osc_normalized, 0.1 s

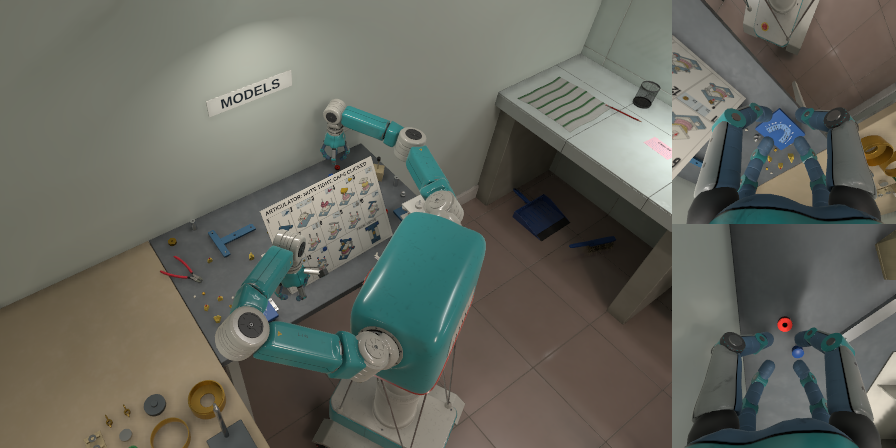R 544 -512 65, -1 1 -100, -39 92 1, 35, tips 0 -24 123, 25 0 123, 0 24 123, -24 0 123. L 332 142 177, 0 0 -100, -91 41 0, 38, tips 0 26 123, 26 0 123, 0 -26 123, -26 0 123. Base. Camera -151 836 1474, 29 -57 -77, -88 -47 2

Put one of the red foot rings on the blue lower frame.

[-0.008, -0.020, -0.053, 0.000, 0.000, 0.000, 0.43, 0.000, 0.000, 0.000, 0.000, 0.000, 0.000, 0.000, 0.000, 0.000, 0.000, 0.000, 0.000, 0.000, 0.000, 0.000, 0.000, 0.000, 0.000, 0.39, 0.000, 0.000, 0.000, 0.000, 0.000, 0.000, 0.000, 0.000, 0.000, 0.000, 0.000, 0.000, 0.000, 0.000, 0.000]
